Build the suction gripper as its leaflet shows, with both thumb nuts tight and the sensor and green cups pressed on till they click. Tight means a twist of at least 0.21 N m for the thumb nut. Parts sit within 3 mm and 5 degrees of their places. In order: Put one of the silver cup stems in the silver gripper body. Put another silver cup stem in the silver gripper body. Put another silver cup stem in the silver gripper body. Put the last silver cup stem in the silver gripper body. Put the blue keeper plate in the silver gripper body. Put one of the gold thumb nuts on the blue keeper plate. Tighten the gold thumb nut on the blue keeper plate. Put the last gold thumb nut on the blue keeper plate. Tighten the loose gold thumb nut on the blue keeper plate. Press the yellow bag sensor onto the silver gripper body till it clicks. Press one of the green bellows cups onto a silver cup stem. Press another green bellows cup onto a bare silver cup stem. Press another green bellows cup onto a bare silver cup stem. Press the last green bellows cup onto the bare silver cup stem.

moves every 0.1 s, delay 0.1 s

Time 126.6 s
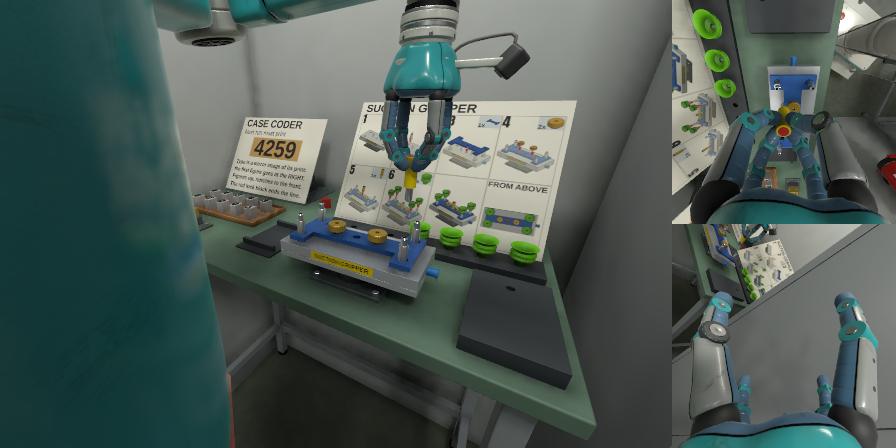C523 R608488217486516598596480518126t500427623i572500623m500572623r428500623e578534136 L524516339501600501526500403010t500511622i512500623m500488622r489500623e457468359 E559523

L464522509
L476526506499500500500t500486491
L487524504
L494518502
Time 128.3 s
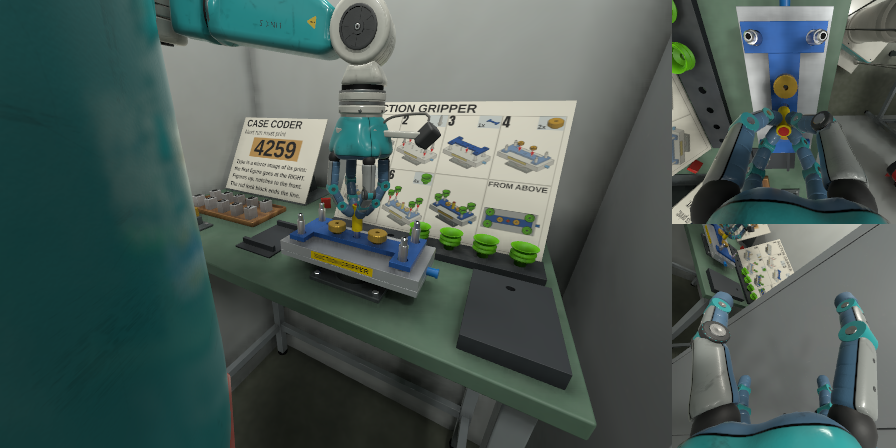C523 R608488217486516598596480517126t500427623i572500623m500572623r428500623e578534136 L509534343500600500526500403010t500512622i512500623m500488622r489500623e439468356 E559523

L500505500
L500505500
L500504500
L499503500t500485491i477500484m500522486r523500485
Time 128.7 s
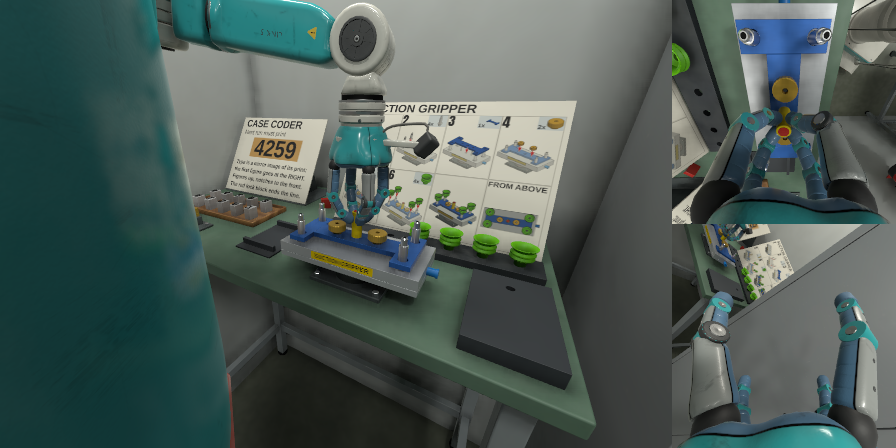C523 R608488217486516598596480517126t500427623i572500623m500572623r428500623e578534137 L509536343500600500526500403010t500512622i512500623m500488622r489500623e439469357 E559523

Lt500483489i474500481m500524483r525500482
Lt500481488i472500479m500527481r528500480
L500502501t500480487i471500478m500528480r529500479
hold
L500499501
L500496501
hold
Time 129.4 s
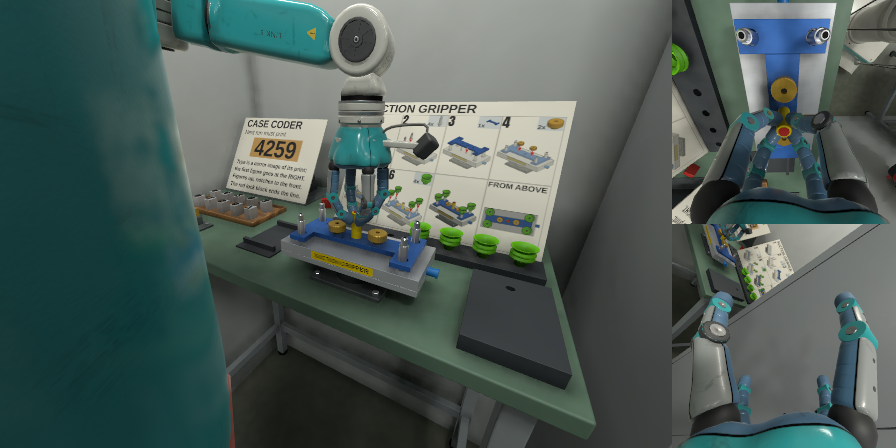C523 R608488217486516598596480517126t500427623i572500623m500572623r428500623e578534136 L509536343500600499526499403010t500512622i511500623m500489622r489500623e439469357 E559523

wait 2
Lt500489494i484500491m500515492r516500491
Lt500501500i499500500m500501500r501500500
Lt500502500i501500500m500499500r499500500
Lt500502500i502500500m500498500r498500500
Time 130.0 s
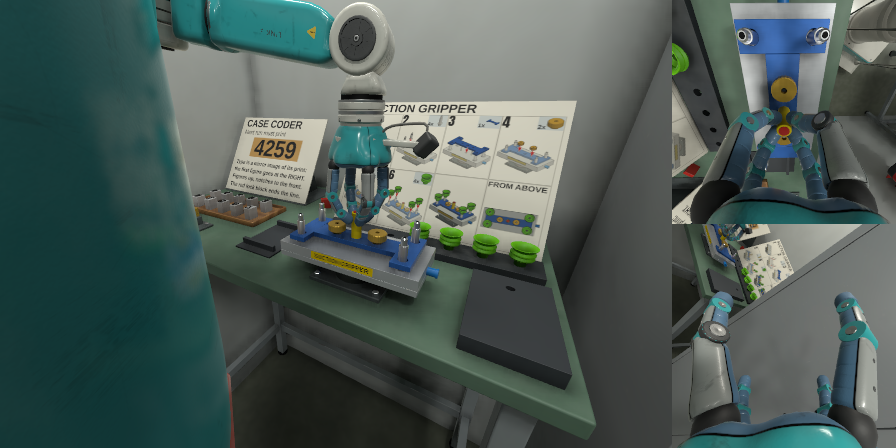C523 R608487217486516598596480517126t500427623i572500623m500572623r428500623e578534136 L509536343500600500526500403014t500514623i513500624m500487623r487500624e439469357 E559523

Lt500503499i503500499m500497499r497500499
Lt500506499i507500499m500494499r493500499
Lt500506500i506500500m500494500r493500499
Lt500504501m500495501r495500500
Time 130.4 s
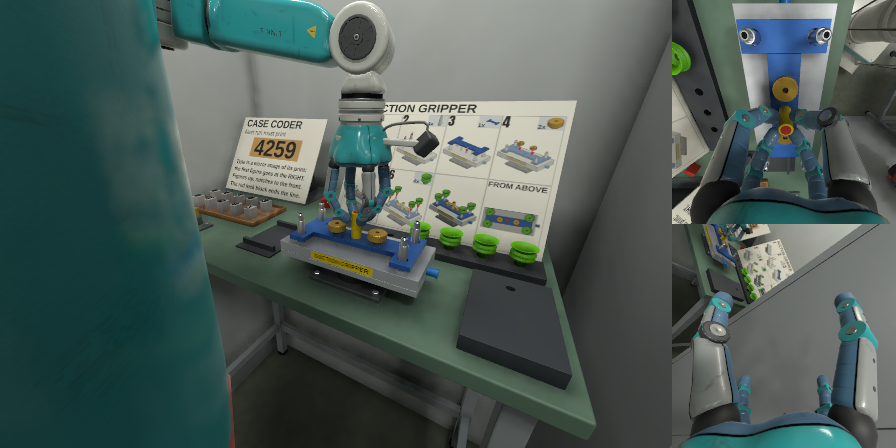C523 R608488217486516598596480517126t500427623i572500623m500572623r428500623e578534136 L509536343500600500526500403024t500519622i518500623m500483622r481500622e439469357 E559523

Lt500501501
hold
L500491500t500509500i510500500m500490500r491500500
L500479500t500511500i512500500m500488500r489500500
L503473502
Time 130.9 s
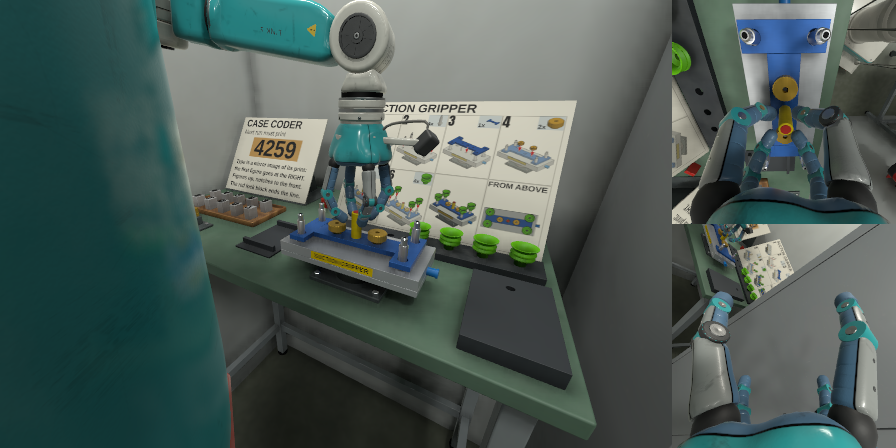C523 R608488217486516598596480517126t500427623i572500623m500572623r428500623e578534136 L509533343500600500526500403035t500525623i524500623m500476623r476500623e439467356 E559523

L508474506
L519484514
L530497523e526511506
L536507527e533516506
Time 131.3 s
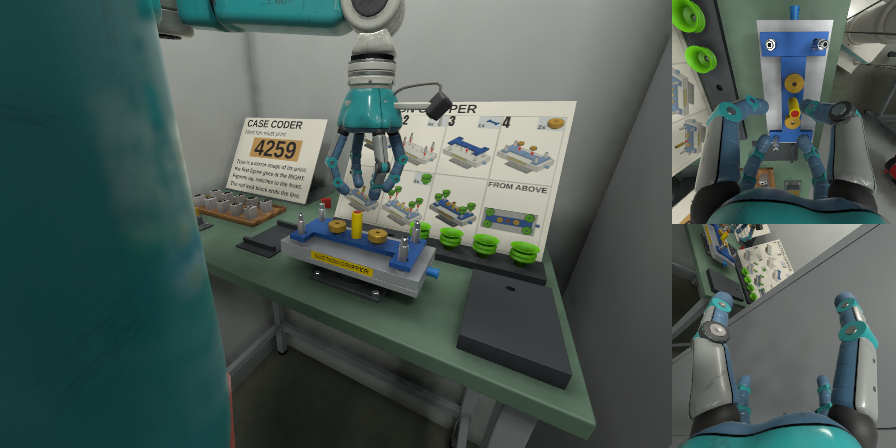C523 R608487217486516598596480517126t500427623i572500623m500572623r428500623e578534136 L515525348500600500526499403050t500531623i531500623m500469623r469500623e445468358 E559523

L537512528501500500500e537516504
L536516527e536517502
L535519526
L530522523
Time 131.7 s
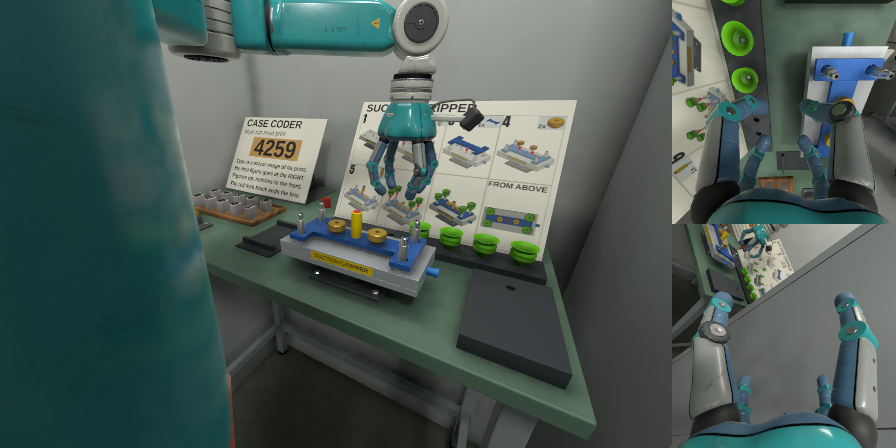C523 R608487217486516598596480517126t500427623i572500623m500572623r428500623e578534136 L531531360500600499526500404050t500532623i532500623m500468623r468500623e461476359 E559523

L524525518
L516523512
L508519506
L503512502
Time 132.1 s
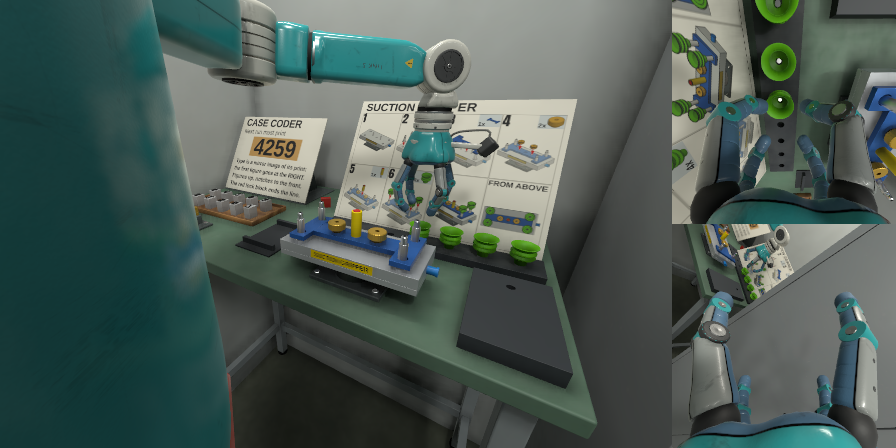C523 R608487217486516598596480517126t500427623i572500623m500572623r428500623e578534136 L541542367500600500526500404050t500532623i532500623m500468623r468500623e469482358 E559523

L500505500
hold
hold
hold
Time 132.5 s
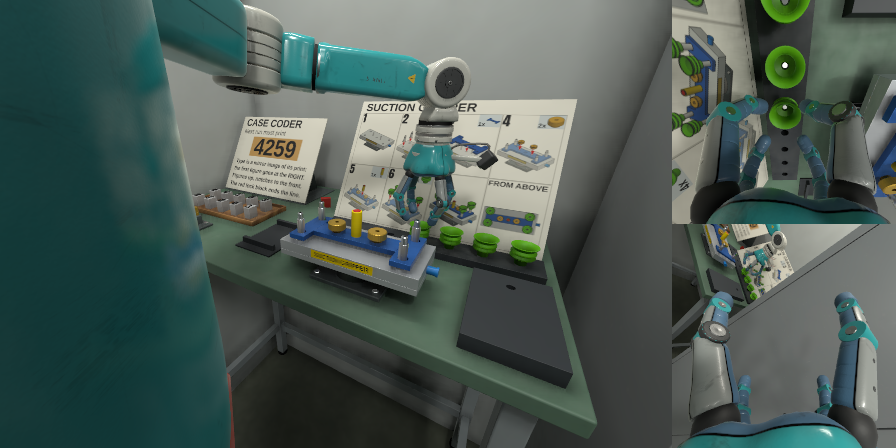C523 R608487217486516598596480517126t500427623i572500623m500572623r428500623e578534136 L541545368500600500526500404050t500532623i532500623m500468623r468500623e470483358 E559523

L499504499
L499511499
L499512499
L499509499t500496500i496500500m500504500r503500500
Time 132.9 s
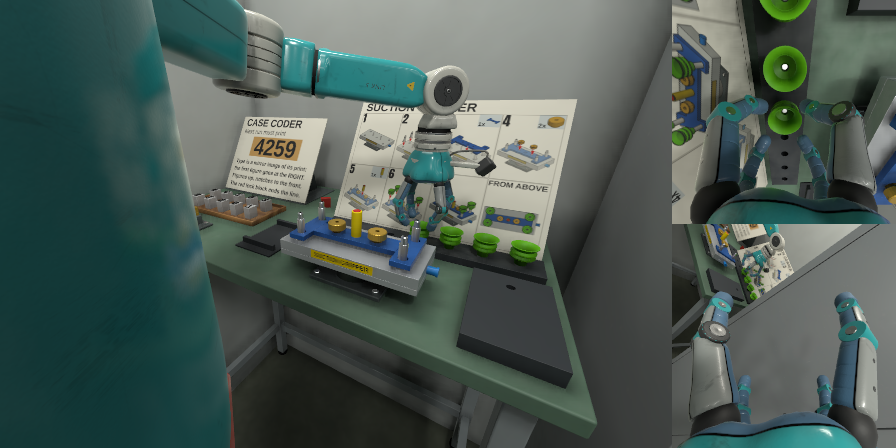C523 R608487217486516598596480517126t500427623i572500623m500572623r428500623e578534136 L541548368500600500526500404050t500532623i532500623m500468623r468500623e470484358 E559523

L499507499t500495500i495500500r504500500
L499506500t500495500m500505500
Lt500495500i495500500m500505500r504500500
Lt500495500i495500500m500505500r504500500
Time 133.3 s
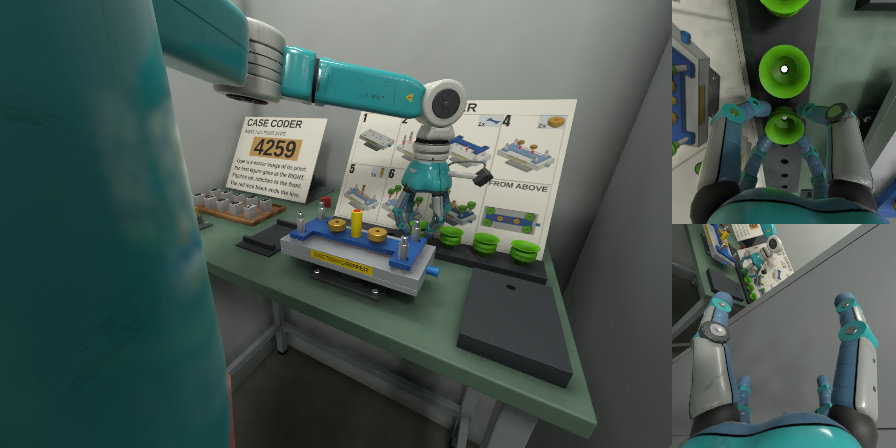C523 R608487217486516598596480517126t500427623i572500623m500572623r428500623e578534136 L541552367500600500526500404039t500526623i527500623m500473623r472500623e470486357 E559523

Lt500495500i495500500m500505500
Lt500497500i495500500m500505500r504500500
L499496500t500500499i499500500m500499500r504500501
L499485500t500498499i498500499m500502499r500500501
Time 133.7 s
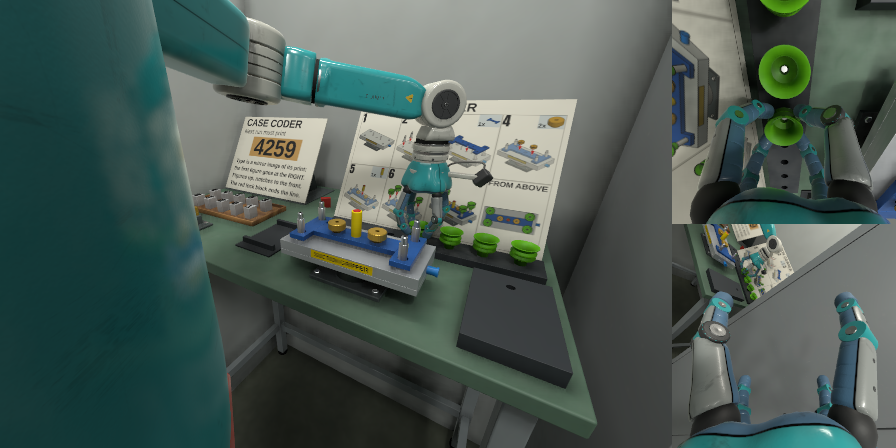C523 R608487217486516598596480517126t500427623i572500623m500572623r428500623e578534136 L541552367500600500526500404035t500523624i524500624m500476624r475500623e470486357 E559523

L499472499t500491497i489500496m500511496r509500497
L494464498t500485494i480500491m500521491r518500491
L485462497t500482491i475500487m500526487r524500487
L473466495
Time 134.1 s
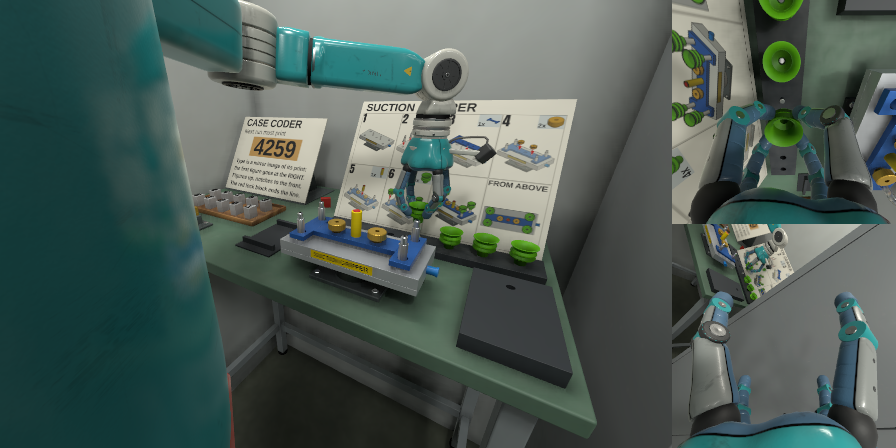C523 R608487217486516598596480517126t500427623i572500623m500572623r428500623e578534136 L538538367500600500526500404031t500521623i521500623m500477623r477500623e466479359 E559523

L461472494t500484492i478500488
L454479492
L451484492m500526487
L451488492
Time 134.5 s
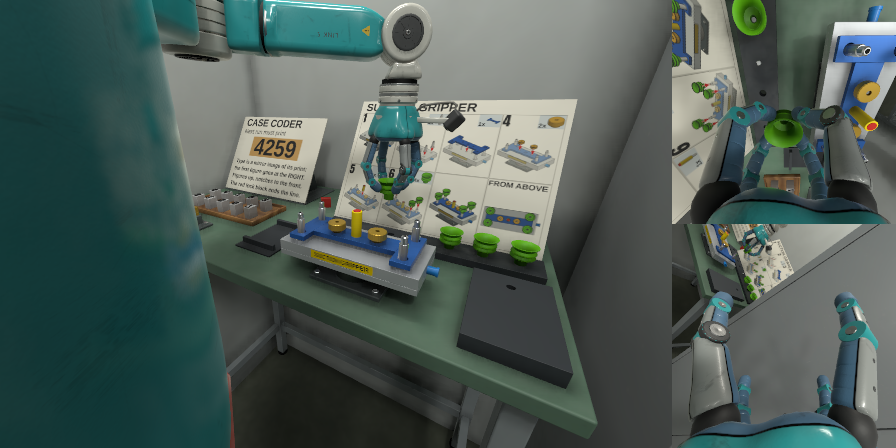C523 R608487217486516598596480518126t500427623i572500623m500572623r428500623e578534136 L522530364500600501526500404031t500521622i521500622m500476623r477500623e452472359 E559523

L452491492
L455494492
L460498493
L471502495
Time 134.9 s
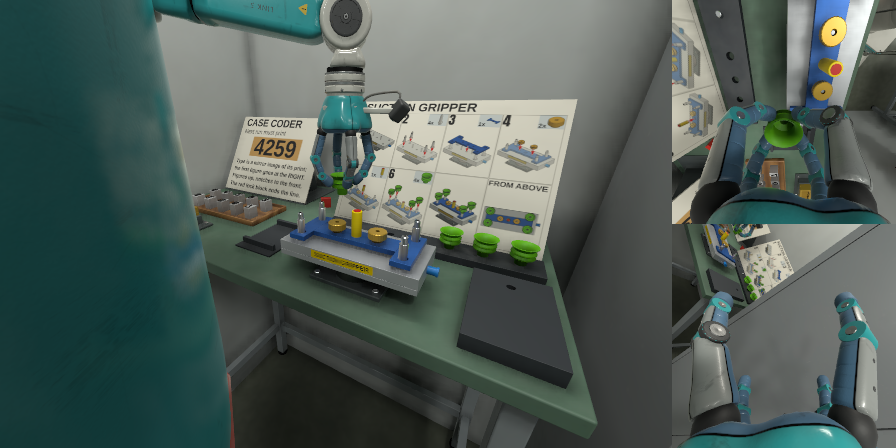C523 R608487217486516598596480518126t500427623i572500623m500572623r428500623e578534136 L500527360500600501526501403031t500521622i521500622m500477623r477500623e429459352 E559523

L481504497
L491503498
hold
L499498500t500485493i479499489m499526486r524499487
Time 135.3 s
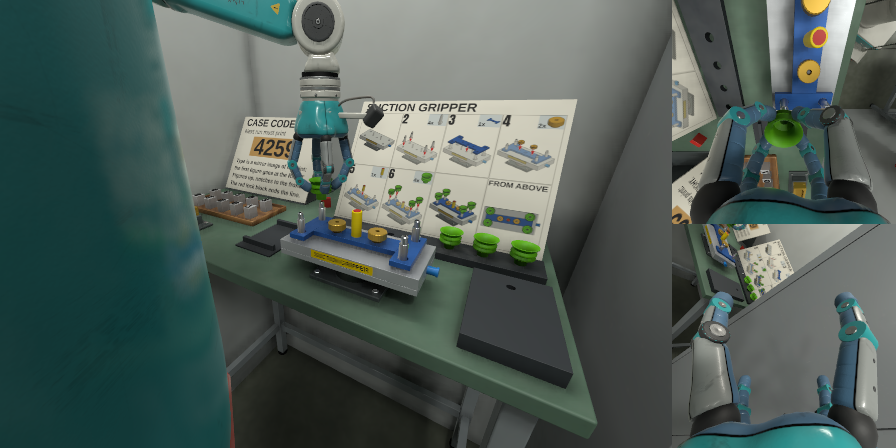C523 R608487217486516598596480517126t500427623i572500623m500572623r428500623e578534136 L495529359500600500526500403031t500521622i521500622m500477623r477500623e426456350 E559523

hold
L500498500
L501499499
L501500499i479499489m499525487r524499487
L500501499i479499489m499525487r524499487
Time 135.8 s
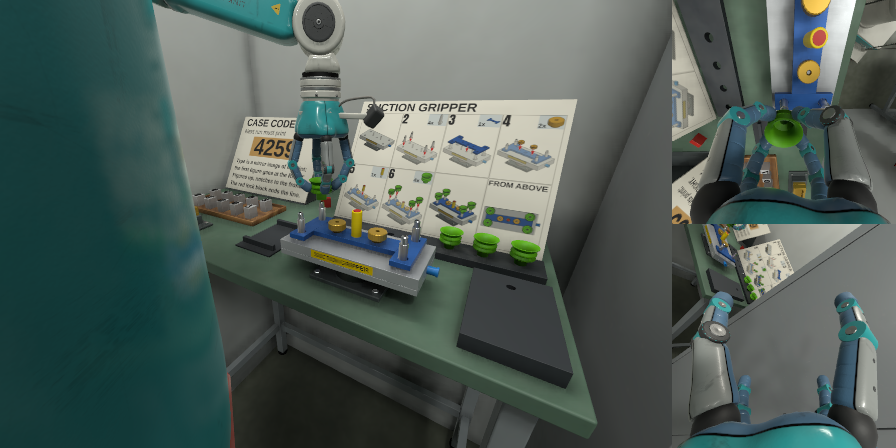C523 R608487217486516598596480517126t500427623i572500623m500572623r428500623e578534136 L495529359500600500526500403031t500521622i521500622m500477623r477500623e426456350 E559523

L500502499i479499489m499526487r524499487
L500503500i479498489m499526486r524499487
L499503500i479498489m499526486r524498487
L499503500i479498489m499525487r524498487
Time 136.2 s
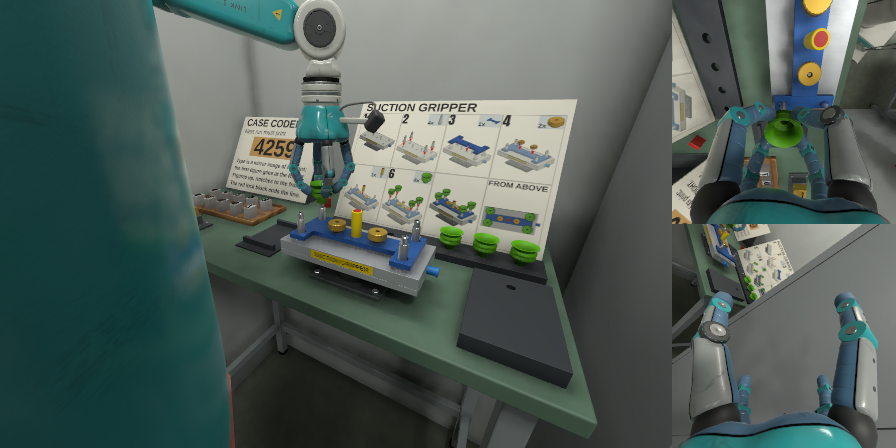C523 R608487217486516598596480517126t500427623i572500623m500572623r428500623e578534136 L495531359500600500526500403031t500521622i521500622m500477623r477500623e426457350 E559523

L500503500i479498489m499525487r524498487
L500503500i479498490m498525487r524498487
L500503500i479498490m498526487r524498487
L499502500i479498489m498526486r524498487
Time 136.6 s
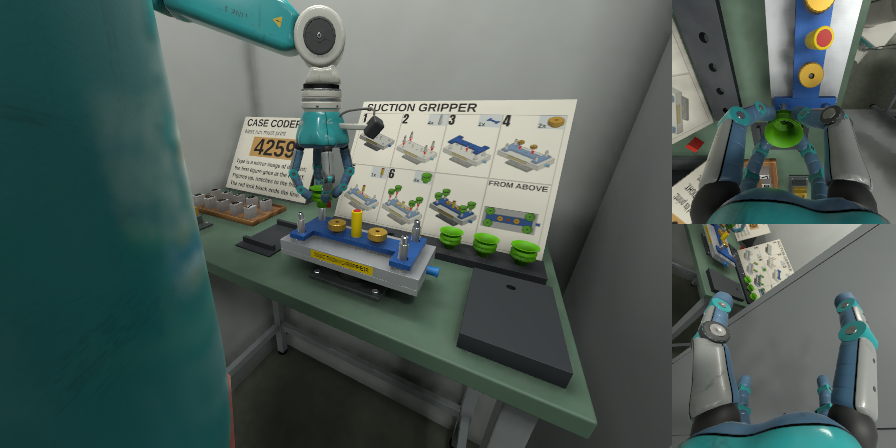C523 R608487217486516598596480517126t500427623i572500623m500572623r428500623e578534137 L495532359500600500526500403031t500521622i520500622m500477623r476500622e427458351 E559523

Li479498490m498525487r524498487
L500501500i479498489m498525487r524498487
Li479498489m498525487r524498487
Li480498489m498525487r524498487
L500498500i480498489m498525487r524498487
L500496500i480498490m498525487r524498487
Li480498490m498525487r524498487
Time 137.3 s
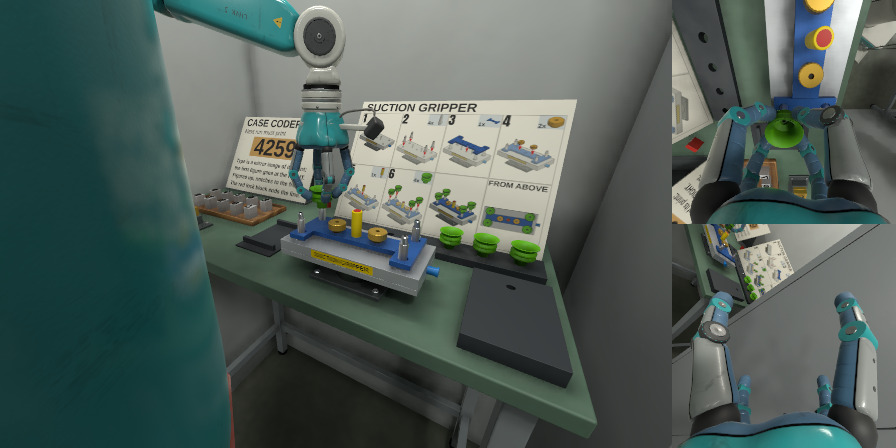C523 R608487217486516598596480517126t500427623i572500623m500572623r428500623e578534136 L495532359500600500526500403031t500521622i520500622m500477623r476500622e426458351 E559523

Li480498490m498525487r524498487
Li480498490m498525487r524498487
Li480497490m497525487r524498487
Lt500488495i484498493m498519491r519498491
Lt500496499i494499498m499507498r507499498
Lt500501500i501500500m500499500r499500500
Lt500502500i502500500m500498500r498500500
Lt500503500i503500500m500497500r497500500
Lt500504500i504500500m500497500r497500500
Lt500507500i508500500m500494500r493500500
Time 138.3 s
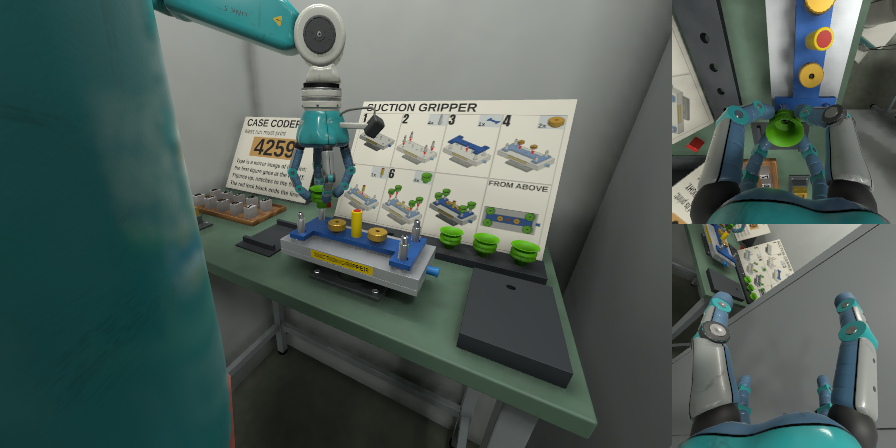C523 R608487217486516598596480517126t500427623i572500623m500572623r428500623e578534136 L496532359500600500526500403038t500525623i524500623m500473623r472500623e426458350 E559523

Lt500506500
Lr498500500
Lt500502500i503500500
L499496500
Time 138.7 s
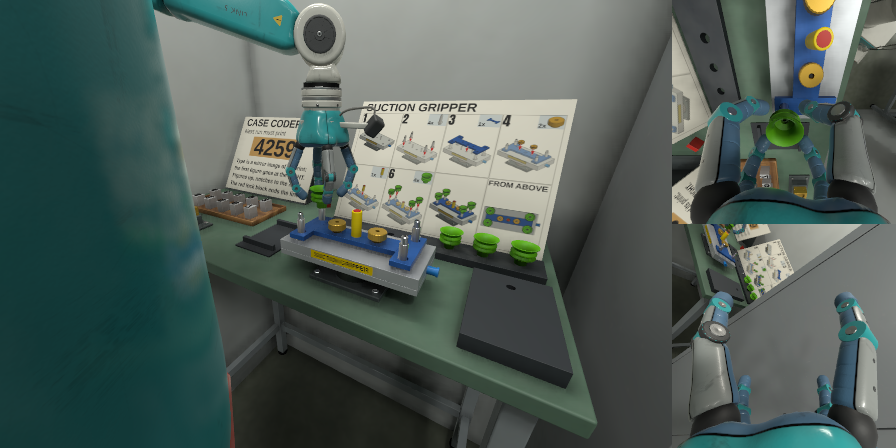C523 R608487217486516598596480517126t500427623i572500623m500572623r428500623e578534136 L496532359500600500526500403049t500531623i531500623m500469623r468500623e426458350 E559523

L499484500
L501471500
L508469499
L519475500
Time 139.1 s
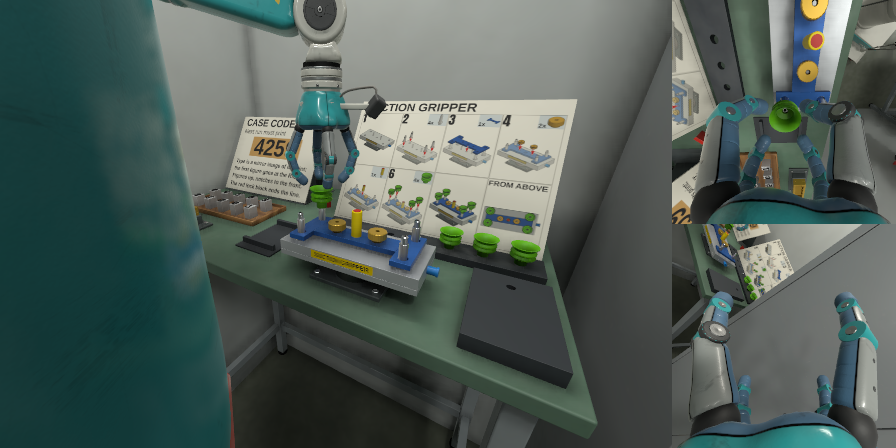C523 R608487217486516598596480517126t500427623i572500623m500572623r428500623e578534137 L497523359500600501526501403050t500531623i531500623m500468623r468500623e426456350 E559523

L535489500
L548501501e544528520
L553507501e552527517
L553510500
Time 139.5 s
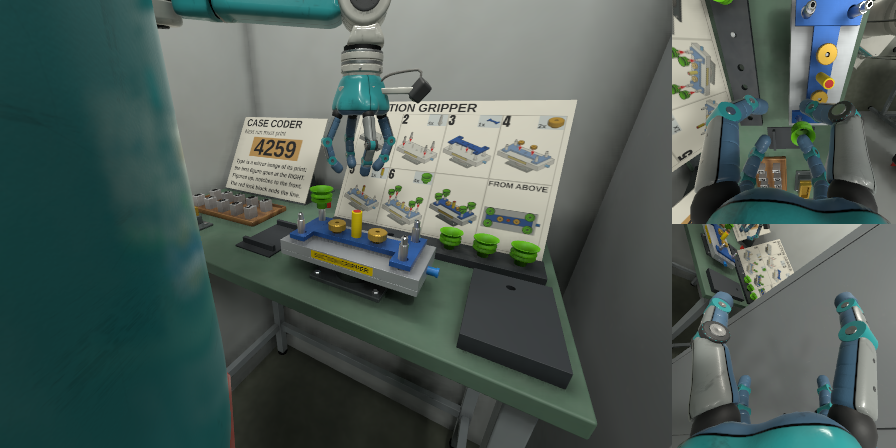C523 R608487217486516598596480517126t500427623i572500623m500572623r428500623e578534136 L516522360500600500526500404050t500531623i531500623m500468623r468500623e443466357 E559523

L552513500
L551515500
L549519500
L547522500
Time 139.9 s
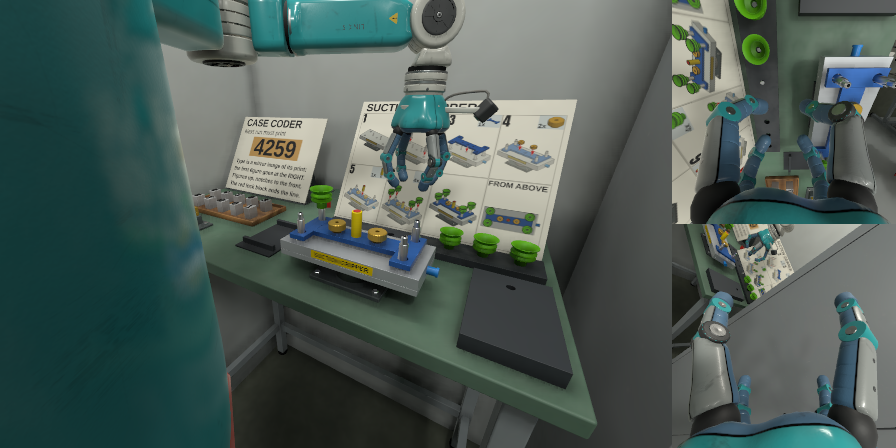C523 R608487217486516598596480517126t500427623i572500623m500572623r428500623e578534136 L536528360500600500526500404050t500531623i532500623m500468623r468500623e461474359 E559523

L540526500
L532529500
L518526500
L507519500
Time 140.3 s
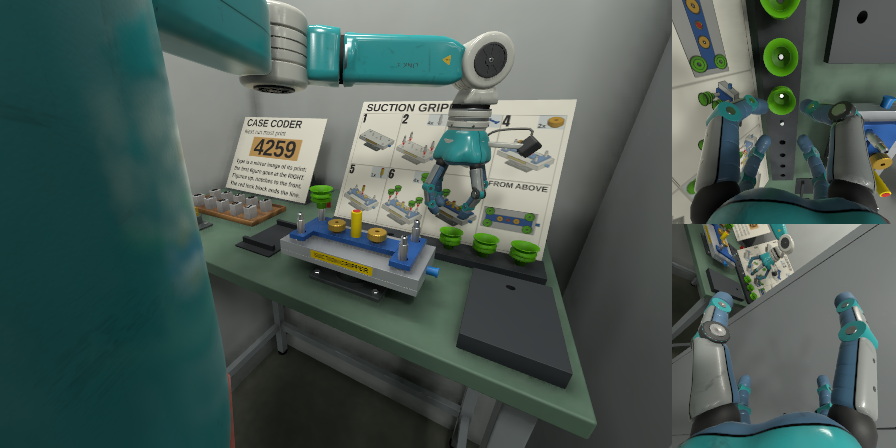C523 R608487217486516598596480517126t500427623i572500623m500572623r428500623e578534136 L553542361500600500526500404050t500531623i532500623m500468623r468500623e480484355 E559523

L501509500
hold
hold
L499505499
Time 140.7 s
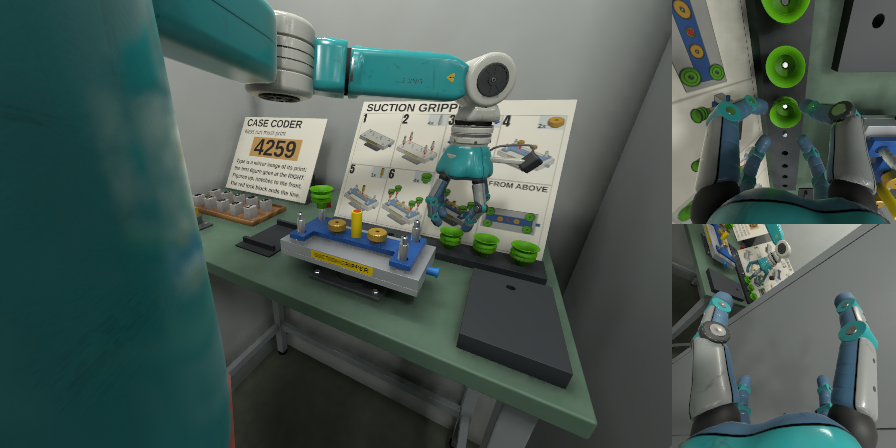C523 R608487217486516598596480517126t500427623i572500623m500572623r428500623e578534136 L553544361500600500526500404050t500531623i532500623m500468623r468500623e481486355 E559523

L499511499
L499512499
L499510499t500495500i496500500m500504500r504500500
L499508499m500505500r505500500
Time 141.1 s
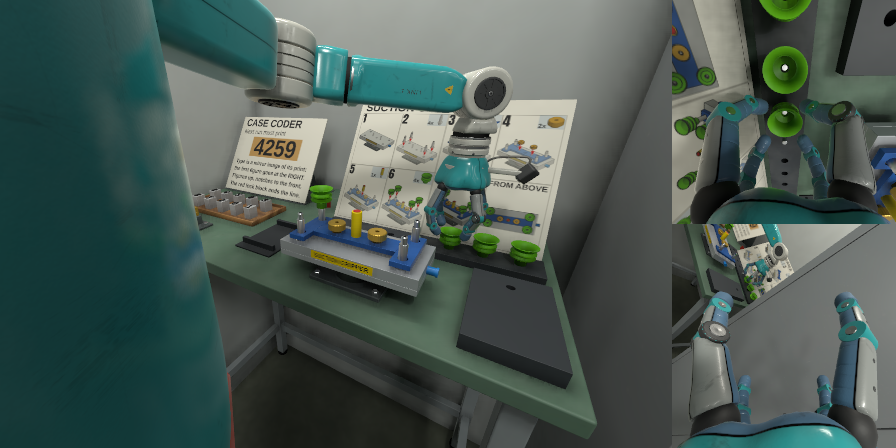C523 R608487217486516598596480517126t500427623i572500623m500572623r428500623e578534136 L553550360500600500526500404048t500530623i531500623m500469623r469500623e481488354 E559523

L499506500t500495500i496500500m500505500r505500500
L500503500t500495500i496500500m500505500r505500500
Lt500495500i496500500m500505500r505500500
Lt500495500i496500500m500505500r505500500
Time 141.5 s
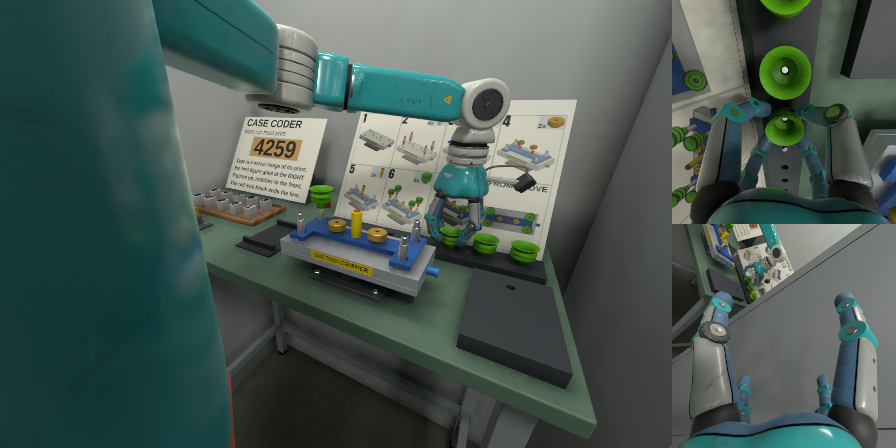C523 R608487217486516598596480517126t500427623i572500623m500572623r428500623e578534136 L553552360500600500526500404036t500524623i526500623m500475623r475500623e482489354 E559523

Lt500499500i496500500m500505500r505500500
L499496500i496500501m500500499r500500499
L499487500t500497499i499500500m500502499r502500499
L499476499t500490496i491500496m500512495r512500495
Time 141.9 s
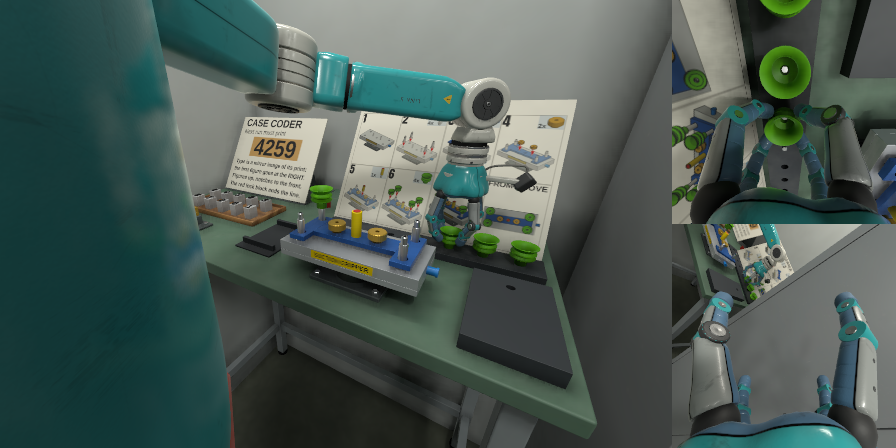C523 R608487217486516598596480517126t500427623i572500623m500572623r428500623e578534136 L553550360500600500526500404035t500524624i524500624m500475623r475500623e481488354 E559523

L496465496t500485493i482500491m500520491r521500491
L491459492t500486494i483500492r519500492
L483460484t500488495
L475466477i485500493
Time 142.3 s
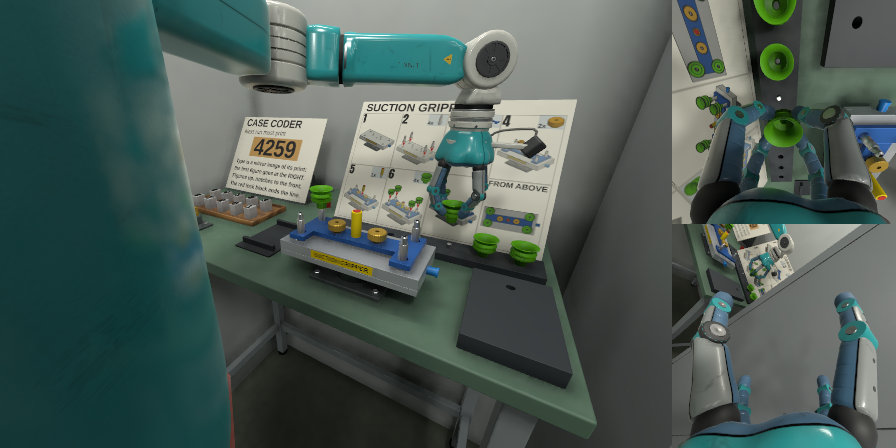C523 R608487217486516598596480518126t500427623i572500623m500572623r428500623e578534136 L549535357500600500526500404032t500521623i522500622m500476623r477500623e477481357 E559523

L470474473t500487494i484500492m500521491r519500491
L467482471t500486494i481500491m500523490r522500490
L469490472t500484493i479500490m500525488r524500488
L473496475t500483492i478500489m500526487r525500487
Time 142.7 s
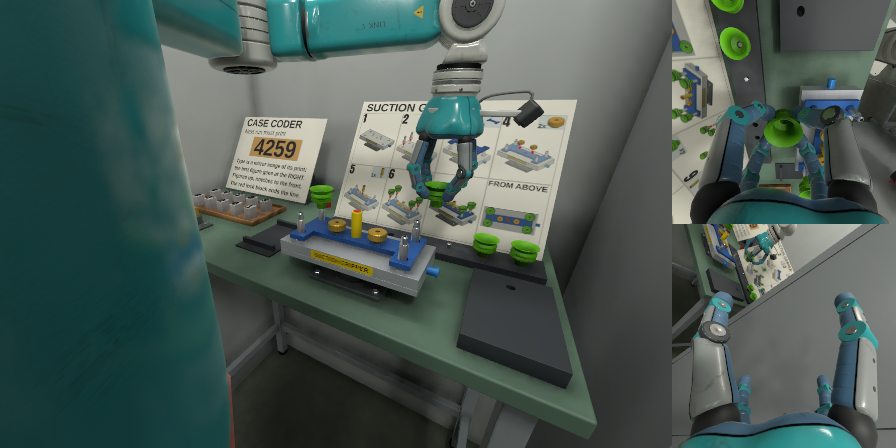C523 R608487217486516598596480518126t500427623i572500623m500572623r428500623e578534136 L538527346501600500526500404031t500521623i522500622m500477623r477500623e468476358 E559523

L481501482t500486493i482500491m500523489r521500489
L488505489t500489495i485500494m500519492r518500492
L494503495
L498500498m499519492r518499492
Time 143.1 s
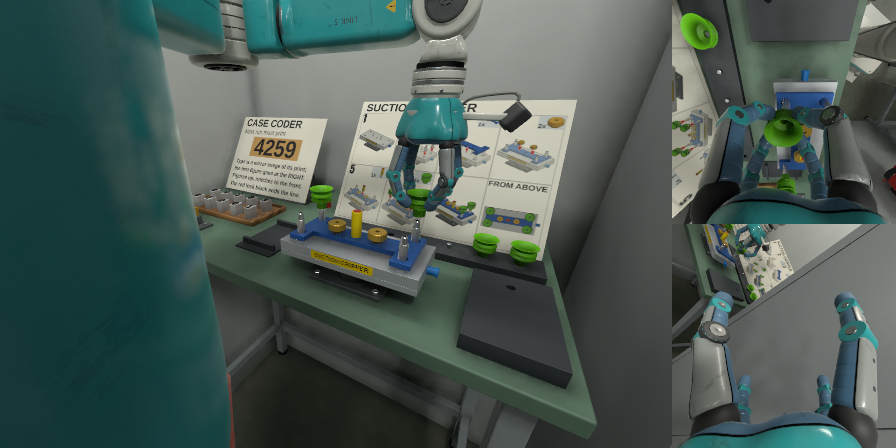C523 R608487217486516598596480518126t500427623i572500623m500572623r428500623e578534136 L531529339500600500526500404031t500521623i522500622m500476623r477500623e461475359 E559523

Li485499493r518499492
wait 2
L500500499
L500501499
L500501499
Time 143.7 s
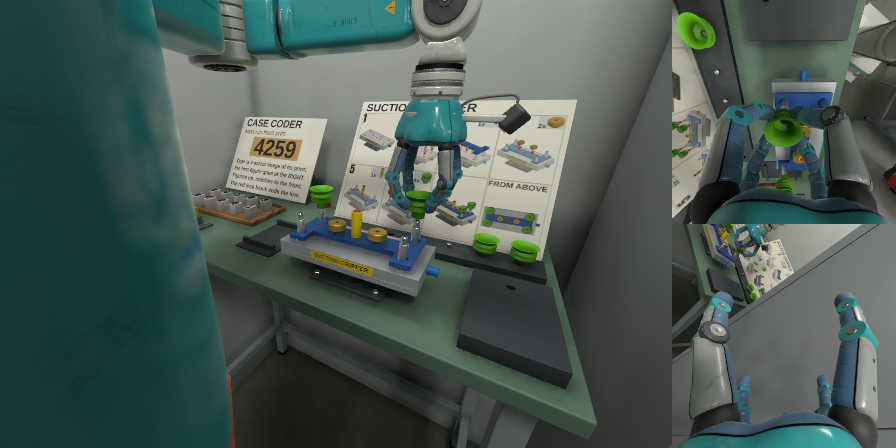C523 R608487217486516598596480517126t500427623i572500623m500572623r428500623e578534136 L531529339500600500526500404031t500521623i522500622m500476623r477500623e461476359 E559523

L499501500
L499502500i485499493m499520491r518499492
L499503500i485499493m499520491r518499492
L500504500i485499493m499519491r518499492
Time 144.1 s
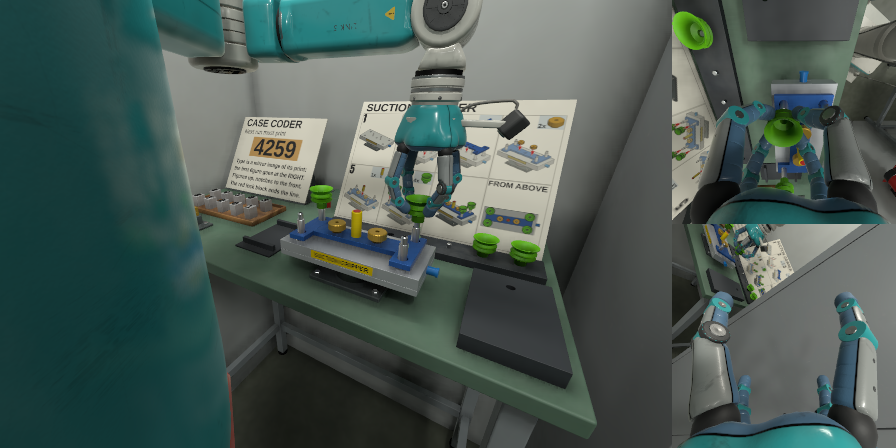C523 R608487217486516598596480517126t500427623i572500623m500572623r428500623e578534136 L531531339500600500526500404031t500521623i522500622m500476623r477500623e461477359 E559523

L500504500i485499493m499519491r518499492
L500503499i485498493m499519491r518498492
L500503500i485498493m499519491r518498492
L499503500t500487494i483498492m499522490r520498491
